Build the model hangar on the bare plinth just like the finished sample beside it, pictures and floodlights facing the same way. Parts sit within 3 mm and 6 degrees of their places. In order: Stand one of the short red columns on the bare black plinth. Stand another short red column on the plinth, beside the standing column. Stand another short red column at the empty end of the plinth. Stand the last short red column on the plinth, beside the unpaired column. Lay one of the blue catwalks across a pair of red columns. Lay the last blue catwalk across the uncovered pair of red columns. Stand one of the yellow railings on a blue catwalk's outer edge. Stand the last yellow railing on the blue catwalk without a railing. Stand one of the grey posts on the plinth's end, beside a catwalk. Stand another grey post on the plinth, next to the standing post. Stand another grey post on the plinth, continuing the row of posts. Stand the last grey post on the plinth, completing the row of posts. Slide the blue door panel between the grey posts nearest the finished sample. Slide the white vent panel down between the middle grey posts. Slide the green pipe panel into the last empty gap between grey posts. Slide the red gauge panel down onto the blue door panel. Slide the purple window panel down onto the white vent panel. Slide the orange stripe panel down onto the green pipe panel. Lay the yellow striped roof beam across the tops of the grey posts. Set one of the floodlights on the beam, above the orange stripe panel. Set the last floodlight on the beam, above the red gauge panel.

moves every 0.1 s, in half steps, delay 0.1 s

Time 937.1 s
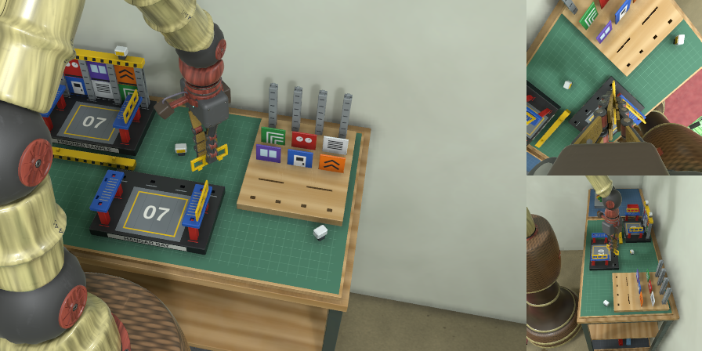C550 R467727459500600503558502419002e444577390

R396512488499458503500
R396512488499460503500
R396512488501460502500
R395514486501458502500
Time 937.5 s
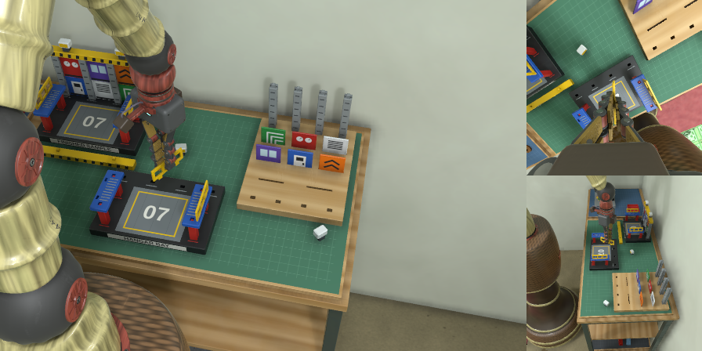C550 R446730457499600501579502439002e435576390

R396512488501458502500
R396512488501458504500
R404510489501462504500
R416512489499466503500
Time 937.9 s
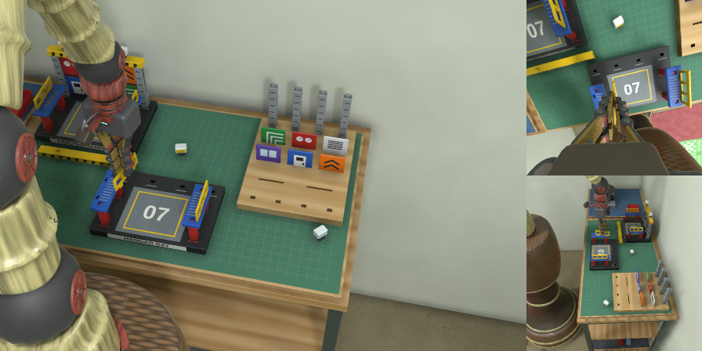C550 R425733454498600501593502464002e425576390

R440516492501476502500
R463518495501486502500
R486516497499494503500
R496510498
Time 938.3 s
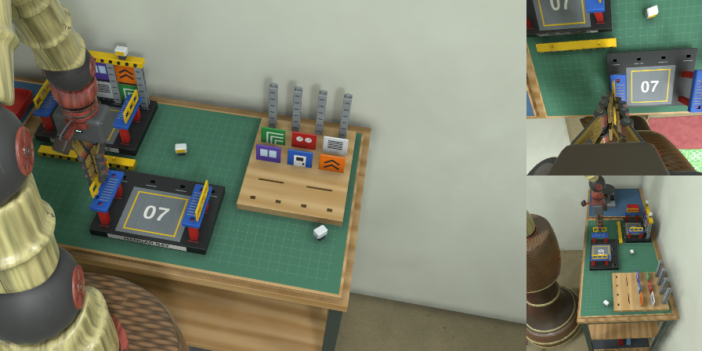C550 R413736453498600501598503478002e419577392

R502506499501500502500
hold
hold
hold
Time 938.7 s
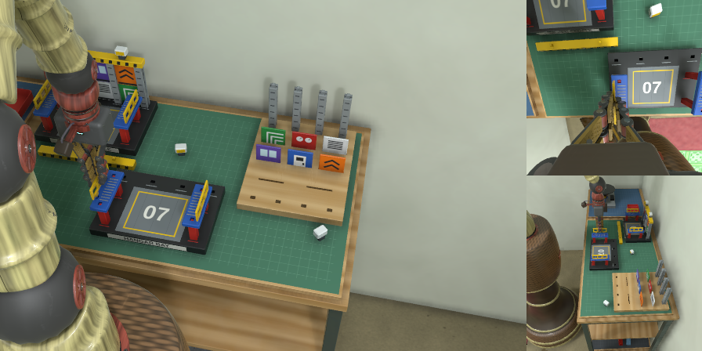C550 R413737454497600501598504479002e419578393

R501498497
hold
R502498496
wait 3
R501504497
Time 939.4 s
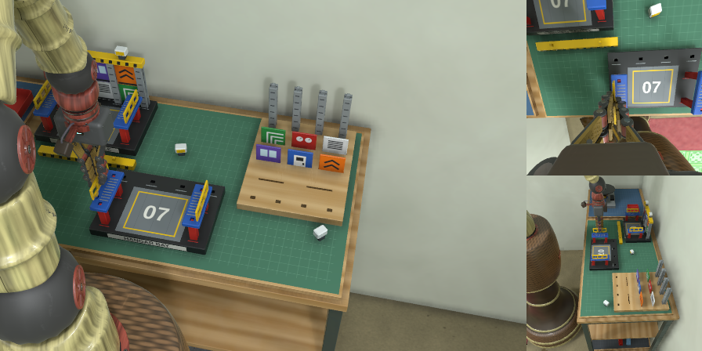C550 R414737453497600501598503479002e419578393

R501512497
R501516497
R502514496
hold
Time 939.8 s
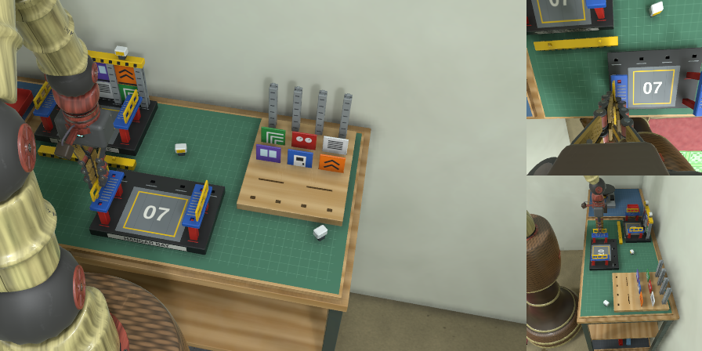C550 R413739454497600501598503479002e419579395

R502502496
hold
hold
R501498497500500500510
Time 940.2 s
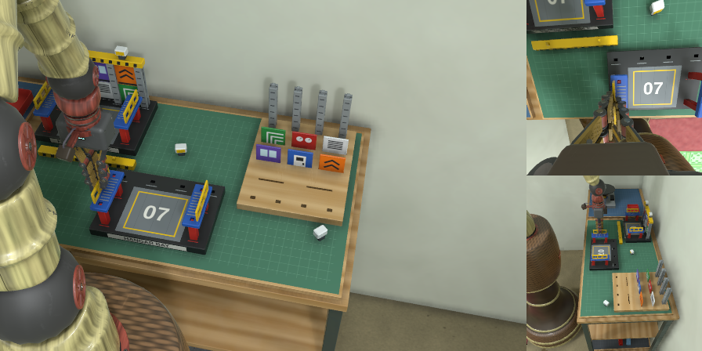C550 R414740453497600501598503479002e419580396

hold
hold
hold
R501500497500500500506
hold
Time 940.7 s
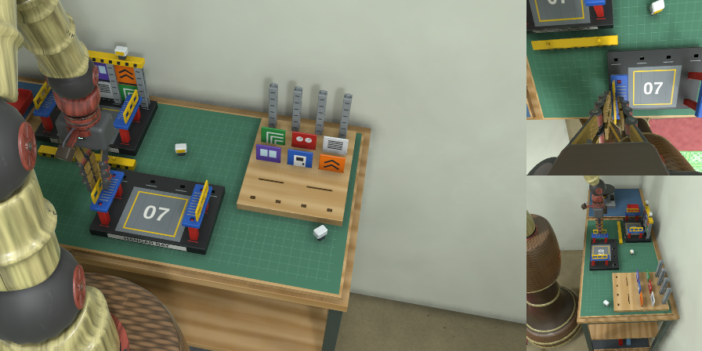C550 R414740453497600501598503479016e419580395

hold
hold
hold
hold
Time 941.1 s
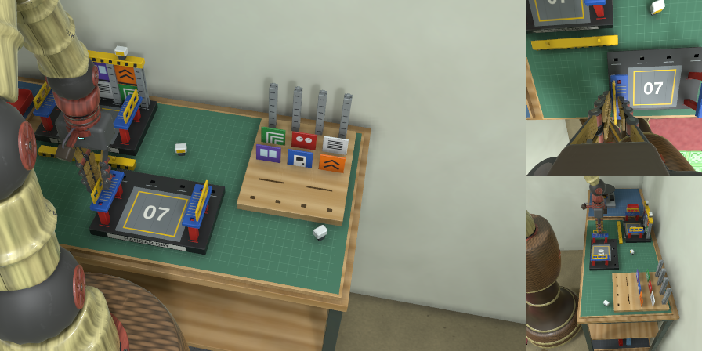C550 R413740453497600501598503479015e419580396

hold
R501478497
R503460498
R511444505500504500500
R522448512500510500517
R546460530500522500500
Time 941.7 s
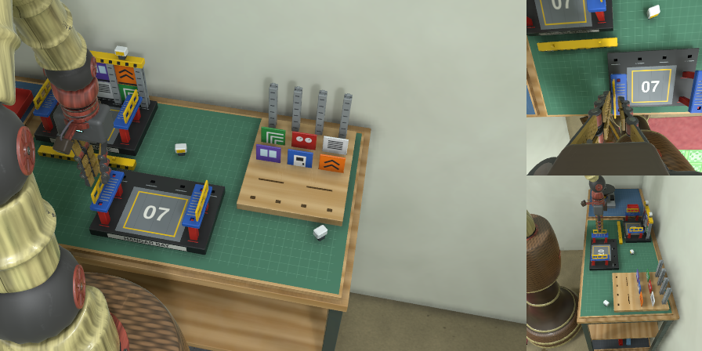C550 R414734453497600501598503478015e420576391

R569480543498534501500
R583490556497542499500
R585492556499542498500
R583488553499542498500
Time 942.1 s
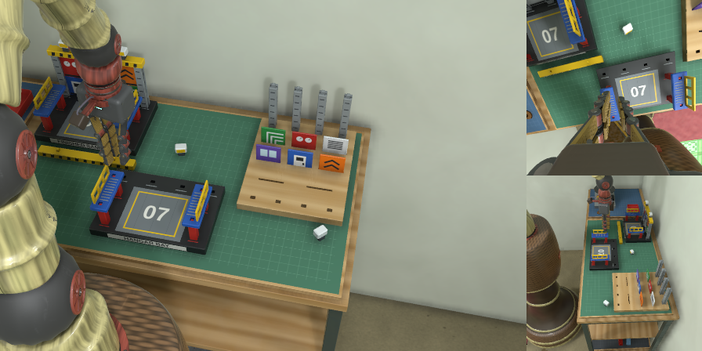C550 R426728462496600501591504458017e425576392

R582486551499542498500
R582488551501542497500
R583490553501540497500
R583490553501540497500
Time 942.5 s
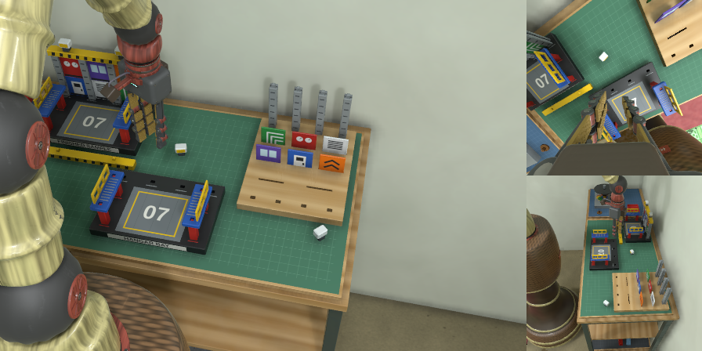C550 R443726473497600500575502434032e432579398

R583490553499542498500
R583490553499542498500
R583488553501540497500
R583488553501540497500
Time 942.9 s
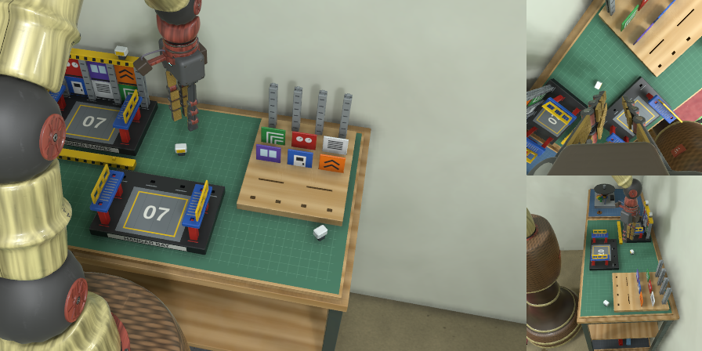C550 R460724485498600500553501415032e440583405

R583488553502542499500
R583490553502542499500
R583490553501542497500
R580488552501540497500
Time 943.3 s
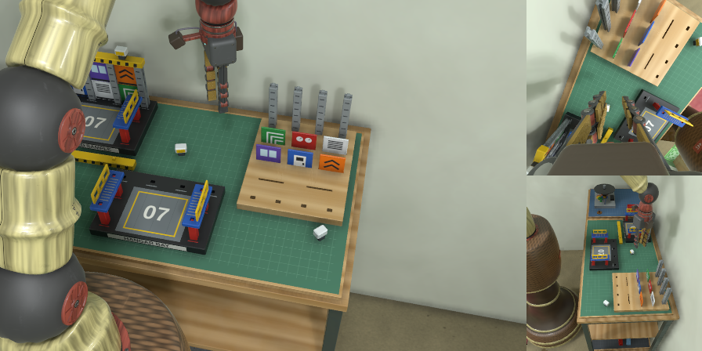C550 R477722496499600500526501403032e448589411

R580488552501540497500
R580488552501540497500
R578492549501540497500
R563498540502532499500
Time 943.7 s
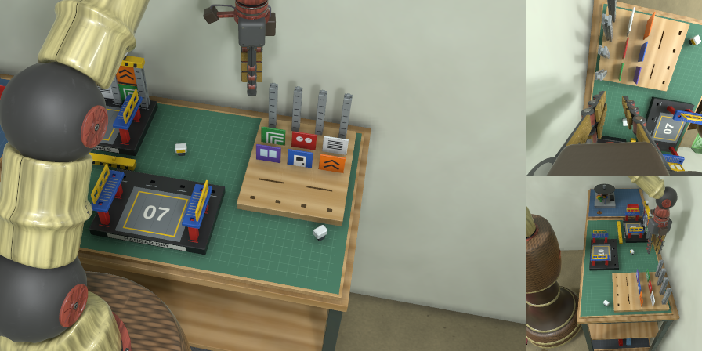C550 R493720507500600500497500400032e456597418

R545506528502524499500
R522510514502512499500
R508508504
R499504498502500499500
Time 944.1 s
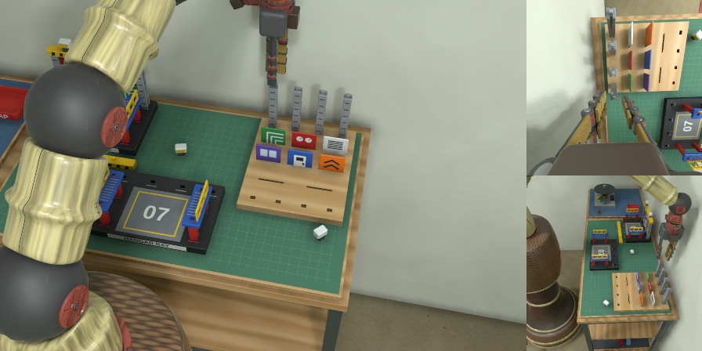C550 R504721514500600500479499402032e462605423

R498500497
hold
hold
hold
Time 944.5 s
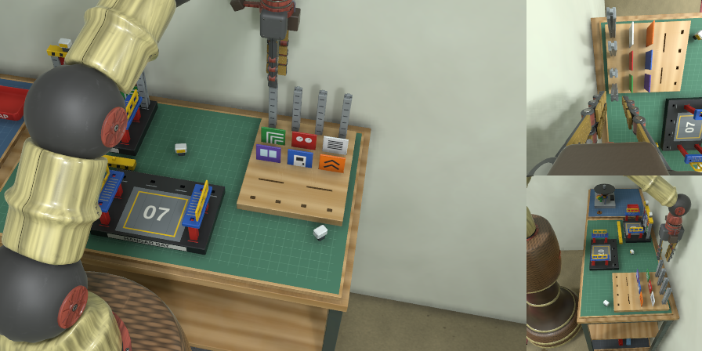C550 R504722514500600500479500402032e462605423

R498518497
R497538495499502498500
R497562495
R497568499
R498562497
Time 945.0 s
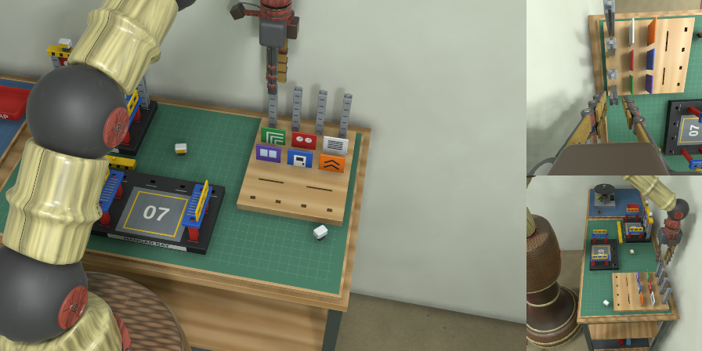C550 R504729514501600499478500402032e462608425

R498546497
R498522494
hold
hold
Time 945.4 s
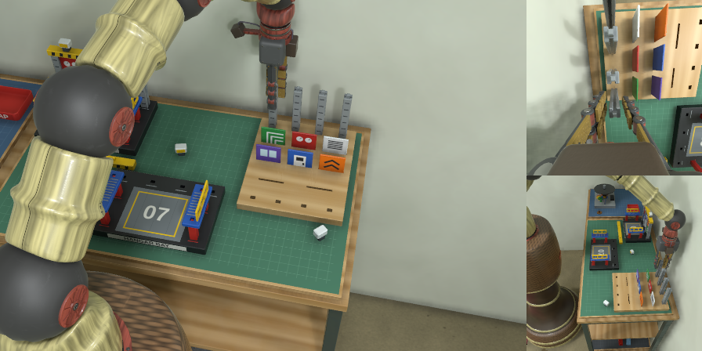C550 R504739514501600499478499402032e464614428

R498498497500500500476
hold
hold
hold
